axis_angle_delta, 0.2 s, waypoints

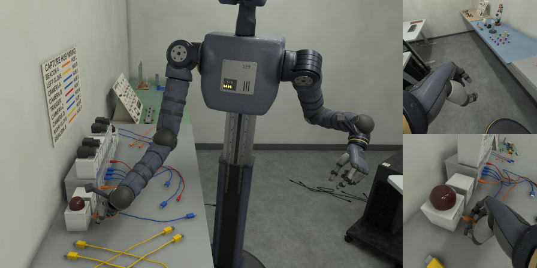R 442 -411 23, 17 -45 -88, -93 -37 0, 0, tips 18 35 106, 19 57 108, 5 40 64, -10 38 60, -20 38 54. L 265 371 240, 19 -49 -85, -93 -37 0, 17, tips 15 -24 124, 15 -69 125, 6 -43 74, -10 -40 66, -22 -39 59. Base. Camera 1251 155 776, -89 -22 -40, -26 96 5

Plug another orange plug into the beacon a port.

right position: 0.2 -0.3 0.0; thumb: 0.3 2.1 -1.3; index: 0.5 -2.1 -1.6; middle: 0.0 0.1 -0.1; ring: 0.0 0.0 -0.1; little: 0.1 0.0 0.0
left position: 0.0 0.0 0.0; gripper: 1.6; thumb: 0.0 0.0 0.0; index: 0.0 0.1 0.0; middle: 0.0 0.0 0.0; ring: 0.0 0.1 -0.1; little: 0.0 0.0 0.0
base: 0.0 0.0 0.0
